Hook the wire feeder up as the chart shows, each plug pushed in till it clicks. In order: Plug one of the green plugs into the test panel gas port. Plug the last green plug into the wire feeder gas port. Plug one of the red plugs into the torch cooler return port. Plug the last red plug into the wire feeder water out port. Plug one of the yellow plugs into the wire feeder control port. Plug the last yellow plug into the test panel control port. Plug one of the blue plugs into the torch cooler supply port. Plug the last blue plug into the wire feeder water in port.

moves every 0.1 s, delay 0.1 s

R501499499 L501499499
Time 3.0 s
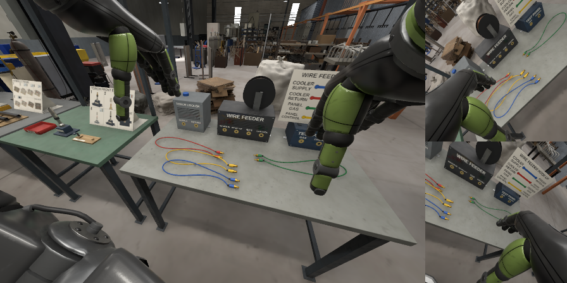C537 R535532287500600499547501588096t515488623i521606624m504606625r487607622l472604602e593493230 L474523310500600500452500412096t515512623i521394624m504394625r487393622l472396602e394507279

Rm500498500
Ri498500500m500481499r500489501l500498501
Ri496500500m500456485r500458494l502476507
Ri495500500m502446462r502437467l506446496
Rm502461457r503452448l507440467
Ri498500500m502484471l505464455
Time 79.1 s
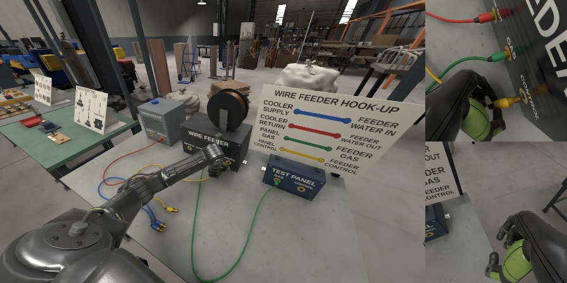C537 R613588277472587541594517528012t517527606i517567608m506543574r490540566l479539560e623563178 L516638371568571517571442461004t517467607i518442608m507454562r490457556l478458551e436605318

hold
L498499499
hold
hold
hold
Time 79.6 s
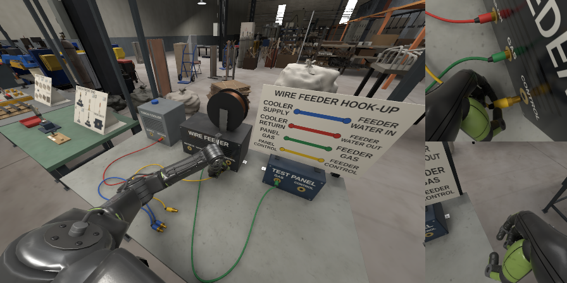C537 R613588277472587541594517528012t517527606i517567608m506543574r490540566l479539560e623563178 L515638371568571517571442461004t517467607i518442608m507454562r490457556l478458551e436605318

L500498502499496500500
L502496504497493501500e510496506
L503496505
L503498505
L502499504
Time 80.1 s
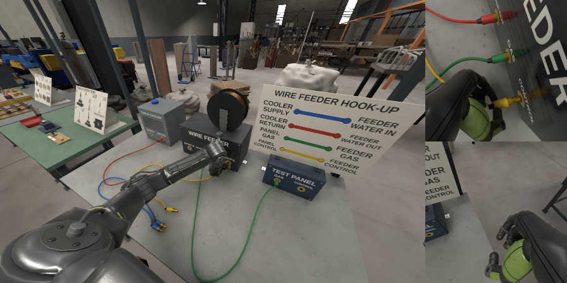C537 R613588277472587541594517528012t517527606i517567608m506543574r490540566l479539560e623563178 L516637373566573520574441467004t517467607i518442608m507454562r490457556l478458551e439604320

L502499505
L501499504
Lt502491495i502511494m500501501
Lt502489494i503513493
Lt502487493i503514492
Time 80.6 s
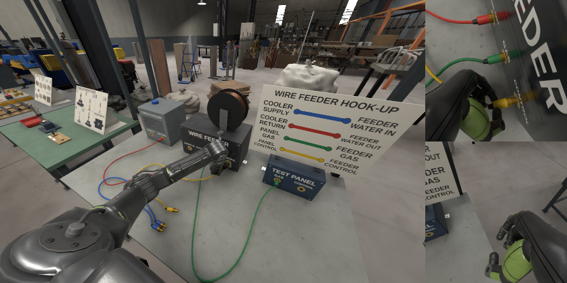C537 R613588277472587541594517528012t517527606i517567608m506543574r490540566l479539560e623563179 L517637375566573519574441467004t517467606i518442608m507455562r490457556l478458551e440604321

Lt503486492i503516491
Lt503484491i503517490
Lt503483490i504518489
L502499504
L504499508
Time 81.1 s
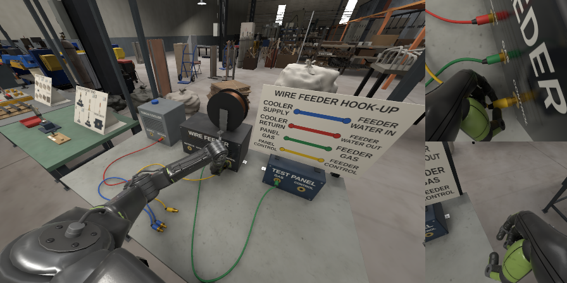C537 R613588277472587541594517528012t517527606i517567608m506543574r490540566l479539560e623563179 L517637375566573520574441467003t517467606i518442608m507455563r490457556l478458551e440604321

L505499509
L505498510
L505498510
hold
hold
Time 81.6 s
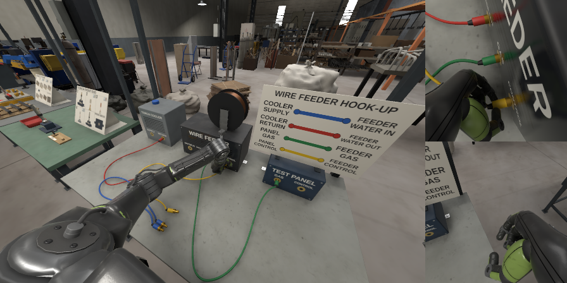C537 R613588277472587541594517528012t517527606i517567608m506543574r490540566l479539560e624563180 L519637378566573519574441468003t515466606i518442608m507455563r490457556l478458551e444603323

L503499506
hold
hold
hold
hold
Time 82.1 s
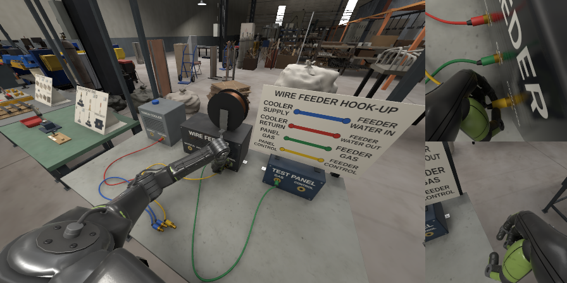C537 R613588277472587541594517528012t517527606i517567608m506543574r490540566l479539560e624563180 L519637378566573519574441468003t515466606i518442608m507455563r490457556l478458551e444603323

L502499505t504484491
L501499503t504487494i503514492m500500502r500500501l500501501
L500499502t503496498i501503497m500501506r501503503l501503503
L498499500t502504501i499494499m500502508r500502506l501502507
L495496499t502506502i499492500m500500506r500501509l501502507
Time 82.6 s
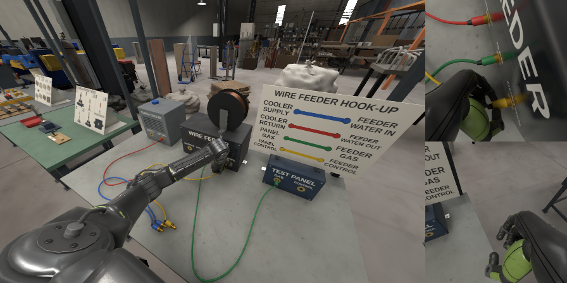C537 R613588277472587541594517528012t517527606i517567608m506543574r490540566l479539560e623563179 L519637377566573520574441468003t516466606i518442608m507456565r490458557l478459552e443604322

L490493496501502501500t501507502i499492500m499500506r500500508
L479490487502506501500t500503499i499496500r500500506l500500502
L469488479504510501500i500499500m500500502r500500502l500500501
L461488473505512502500t500499499i500501500r500500499e449490488
L460490473504512502500
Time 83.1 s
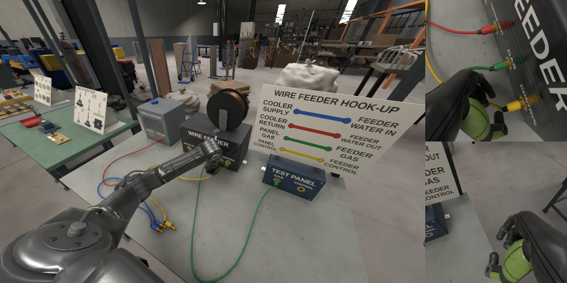C538 R613588276472587541594518528012t517527606i517567608m506543574r490540566l479539560e623562178 L510633372566573517572444459013t517473606i517433607m506457574r490460567l478461559e431603319

L474494483502508501500
hold
L500499500
hold
hold
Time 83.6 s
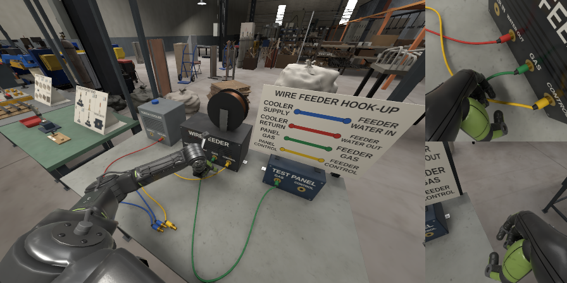C537 R613588277472587541594517528012t517527606i517567608m506543574r490540566l479539560e623563179 L500631364567574512568447449012t517472606i517433607m506457574r490460566l478461559e417599315

L499499499
L500499497500502500500
L502499495499504499500e501505497
L503499494498505498500e502509494
L503498492497507498500e502510493
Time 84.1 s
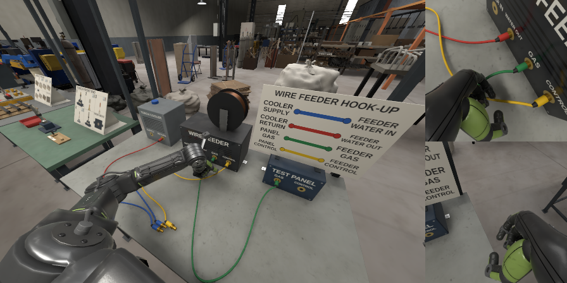C537 R613588277472587541594517528012t517527606i517567608m506543574r490540566l479539560e623563179 L500631363567573510566447447012t517472606i517433607m506457574r490460566l478461559e417599315

L503497490497509497500e501511491
L502497489497511496500e501513489
L501497488498512496500e501515487
L499496488498513495500e501516484
L496496488498514494500e501517481
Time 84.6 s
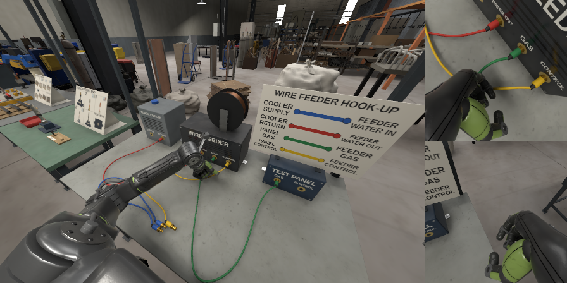C537 R613588277472587541594517528012t517527606i517567608m506543574r490540566l479539560e623563179 L502629358572569493552440439012t517472606i517433607m506457574r490460566l478461559e418606309

L492496488499514494500e500518478
L488497488501514493500e500519475
L484497488502514492500e499519472
L478498488503513493500e498518470
L472499488505512493500e497516467
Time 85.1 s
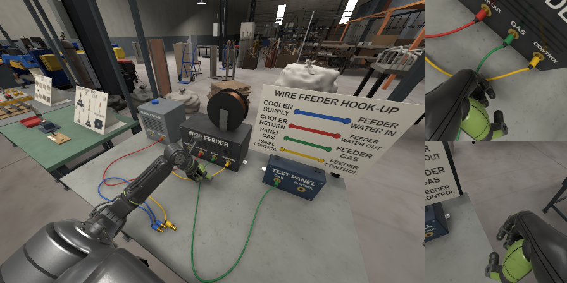C537 R613588277472587541594518528012t517527606i517567608m506543574r490540566l479539560e623563179 L497628350575560473526435428012t517472606i517433607m506457574r490460566l478461559e418616297

L467501487506511493500e496514464
L463502486508510495500e496512463
L458504485509509496500e495510462
L454505484510508497500e495507460
L451505482511507499500e495504460
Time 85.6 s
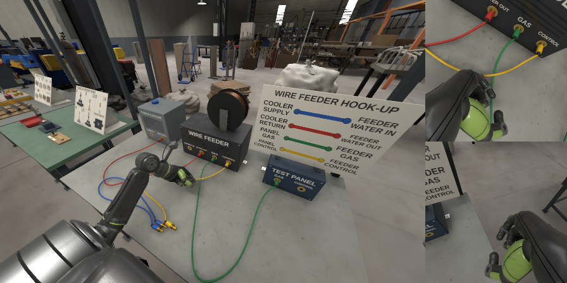C537 R613588277472587541594517528012t517527606i517567608m506543574r490540566l479539560e623563179 L478628343575556465504444417012t517472606i517433607m506457574r490460566l478461559e415623277

L450504480511506501500e495501460
L450504478511505503500e495499461
L450503476512504504500e495497461
L451502475511504506500e496495463
L453501475510504508500e496493466
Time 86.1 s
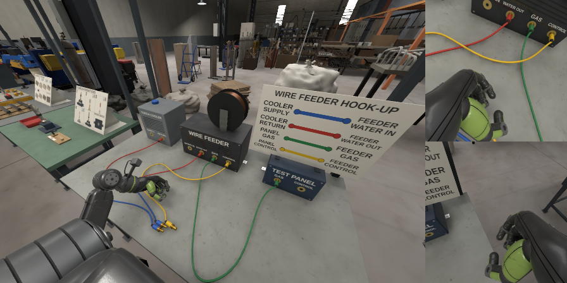C537 R613588277472587541594517528012t517527606i517567608m506543574r490540566l479539560e624563179 L451631332571565471496464407012t517472606i517433607m506457574r490460566l478461559e413624254

L457499475509503508500e497492469
L461498475508503508500e497492471
L465497477507503508500e497491475
L470496480506503508500
L475496482505502507500
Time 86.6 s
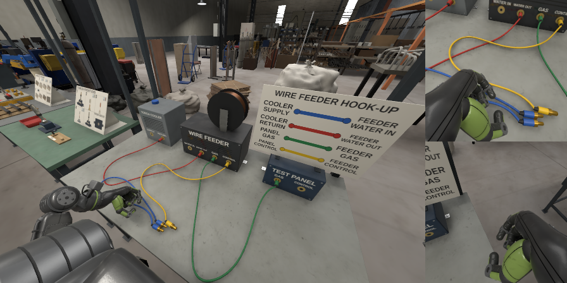C537 R613588277472587541594517528012t517527606i517567608m506543574r490540566l479539560e624563179 L427631319558579481495480402012t517472606i517433607m506457574r490460566l478461559e411619238

L481496486503502506500
L486497490502502505500
L491498494501501503500
hold
L500499500500500500500
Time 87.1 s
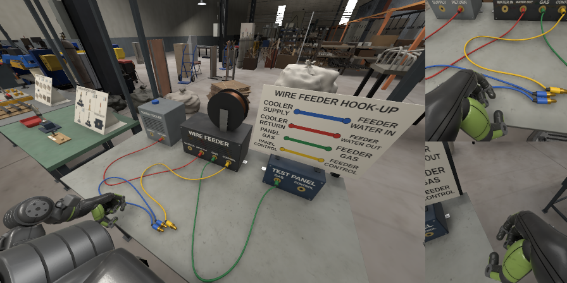C537 R613588277472587541594517528012t517527606i517567608m506543574r490540566l479539560e624563179 L417629312549586484493486401012t517472606i517433607m506457574r490460566l478461559e410616230

hold
hold
hold
L500500501
L501500502
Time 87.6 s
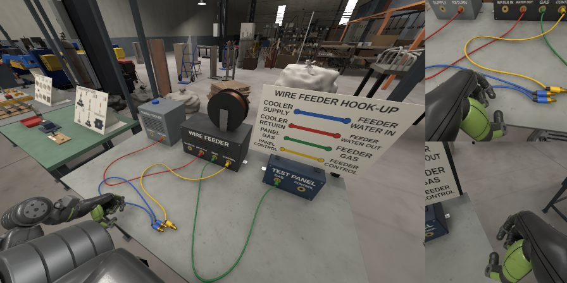C537 R613588277472587541594517528012t517527606i517567608m506543574r490540566l479539560e624563179 L417629312549586485493486401012t517472606i517433607m506457574r490460566l478461559e410616230

hold
hold
hold
B498500495
B493498483
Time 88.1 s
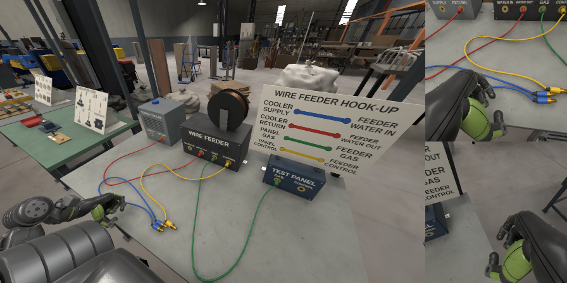C537 R613588277472587541594517528012t517527606i517567608m506543574r490540566l479539560e624563179 L417629312549586485493486401012t517472606i517433607m506457574r490460566l478461559e410616230

B486497468
B479496453
B474495442
B471494435
B470494432
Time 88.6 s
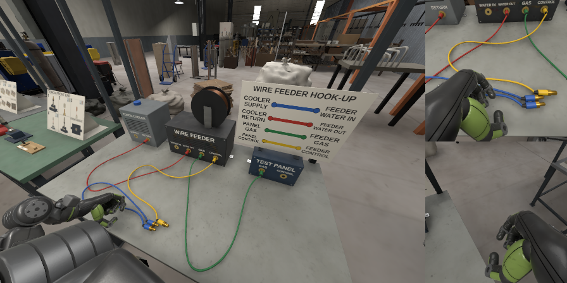C537 R613588277472587541594517528012t517527606i517567608m506543574r490540566l479539560e623563178 L417629312549586484493486401012t517472606i517433607m506457574r490460566l478461559e410616230

B470495433
B472496438
B477496447
B483496460
B489498475
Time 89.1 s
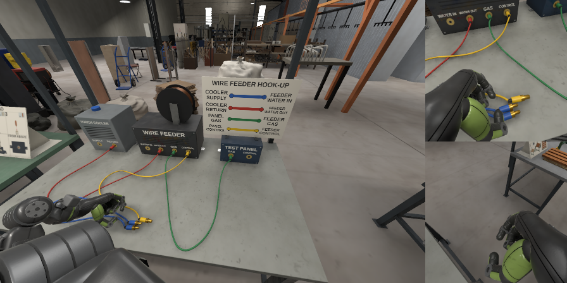C537 R613588277472587541594517528012t517527606i517567608m506543574r490540566l479539560e624563180 L417629313549586485493486401012t517472606i517433607m506457574r490460566l478461559e411616231

hold
hold
hold
hold
hold
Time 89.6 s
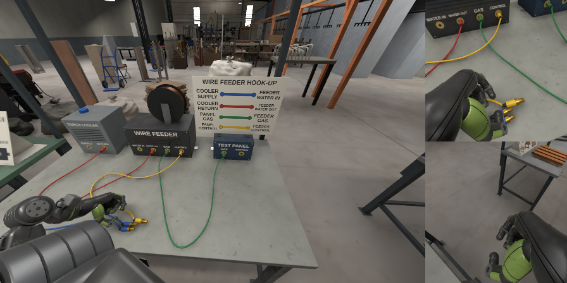C537 R613588277472587541594517528012t517527606i517567608m506543574r490540566l479539560e624563179 L417629312549586484493486401012t517472606i517433607m506457574r490460566l478461559e410616230

hold
hold
hold
L501502501
L508510500502501500500
